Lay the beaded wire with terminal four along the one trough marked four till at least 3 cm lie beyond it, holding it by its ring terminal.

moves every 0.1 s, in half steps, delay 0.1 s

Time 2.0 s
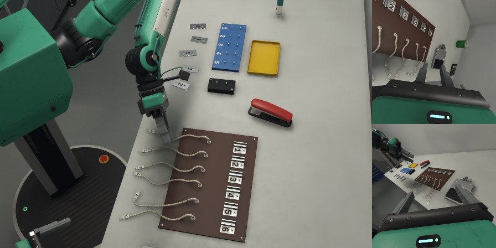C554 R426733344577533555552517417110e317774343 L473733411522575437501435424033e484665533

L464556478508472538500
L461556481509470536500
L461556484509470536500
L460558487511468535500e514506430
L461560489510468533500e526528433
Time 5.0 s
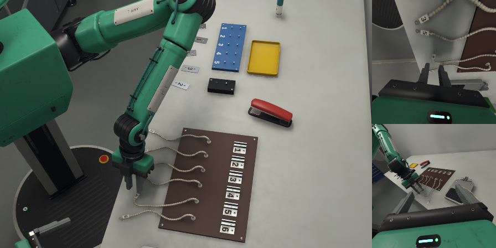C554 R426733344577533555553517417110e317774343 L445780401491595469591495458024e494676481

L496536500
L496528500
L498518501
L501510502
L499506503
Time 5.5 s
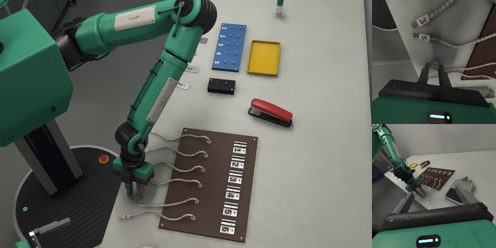C554 R426733344577533555553517417110e317774343 L444788401491595469591495458024e494680477

hold
L498500501
L498500501500502500476
hold
L499498503500500500500
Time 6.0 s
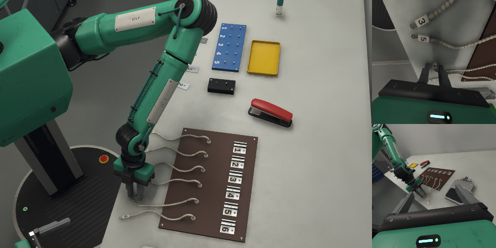C554 R426733344577533555553517417110e317774343 L444789401491595469590495457009e494680476

hold
hold
hold
L503484501
L507468501499502498500
L513450503498510492500
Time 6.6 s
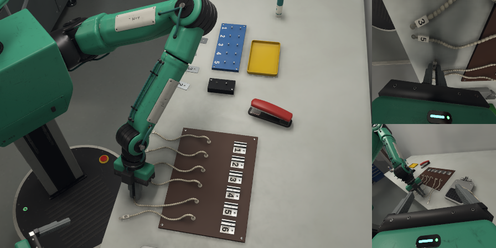C554 R426733344577533555553517417110e317774343 L445788401491595470590495457009e494679477

L519438502497520486500e493468530
L530428501497526481500e492468538
L537424502498528479500e490468543
L546426502499528476500e491472545
L552428501499528476500
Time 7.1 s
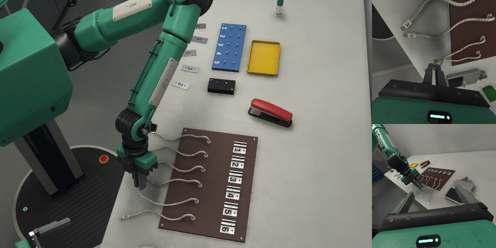C554 R426733344577533555553517417110e317774343 L451771401497595469580483442009e492670487

L559434501503528479500
L564440501504528478500
L568448501504528478500
L572456501506528477500
L577464501509528478500
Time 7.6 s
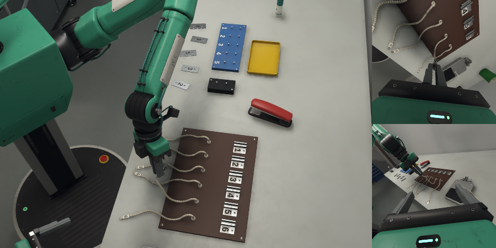C554 R426733344577533555553517417110e317774343 L470754401509595470554470421009e491667501

L580468500510528479500
L584478502510528479500
L585486504512528480500
L584496507512528480500e512520501
L583502509513528482500
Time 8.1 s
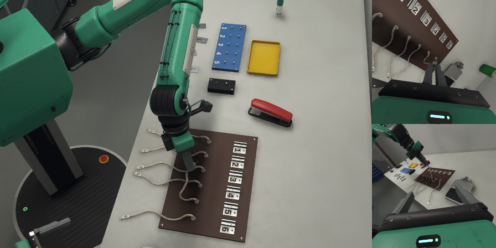C554 R426733344577533555553517417110e317774343 L492748401519595475525471408009e493669504

L585510513516528483500
L582514512516528483500
L577520510517530485500
L572526506518528486500
L562532502517524489500
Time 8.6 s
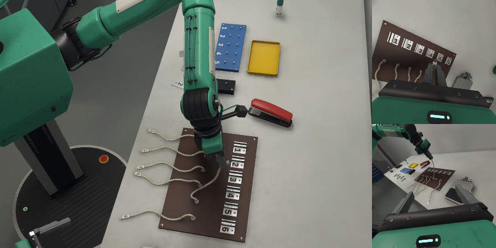C554 R426733344577533555552517417110e317774343 L512752404526595482498482402009e495673503

L550532502513522491500
L535526502510516493500
L521518503507510496500
L510508502504506498500
L503504501
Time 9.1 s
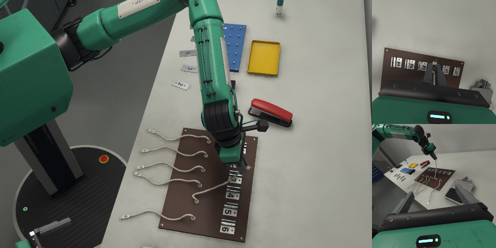C554 R426733344577533555553517417110e317774343 L525759404529595489480494402009e496676498

hold
hold
hold
L498500510
L502506517
L504518521
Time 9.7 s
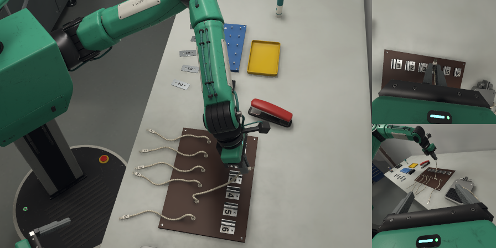C554 R426733344577533555553517417110e317774343 L526761405530595489479495402009e497677499

L502530517
L500540509
L501544502
L508540489
L516534478
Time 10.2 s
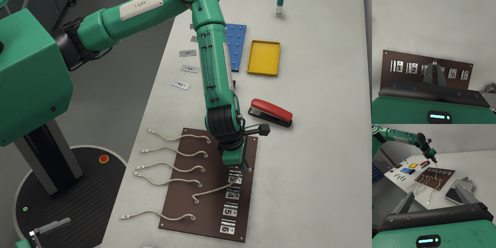C554 R426733344577533555552517417110e317774343 L527769408529595489479495402009e498680499

L520530472
L522530473
L522534478
L521536485
L515536490
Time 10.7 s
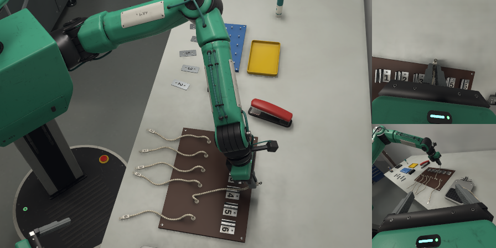C554 R426733344577533555553517417110e317774343 L533779401529595489479495402009e499685490

L512530492
L509522495
L508514498
L506506499
hold
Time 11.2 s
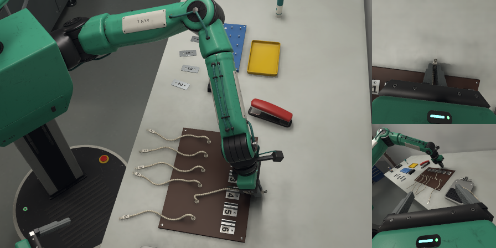C554 R426733344577533555552517417110e317774343 L536787399529595489479495402009e500690486

hold
L498498501
hold
hold
L498498501500500500517
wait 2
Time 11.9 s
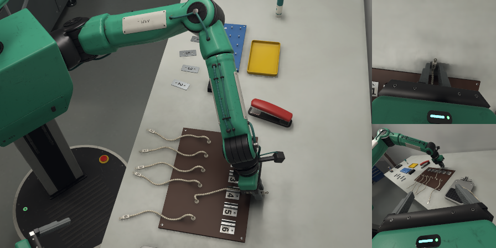C554 R426733344577533555553517417110e317774343 L537787399529595489479495402026e500690485

hold
L496488502
L496474502
L491452505500500500524
L484432508
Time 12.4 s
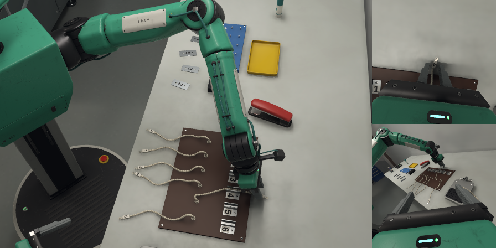C554 R426733344577533555553517417110e317774343 L537784399529595489479495402026e500689486

L471420513
L461416515
L456424515e490470530
L463440515
L472460512
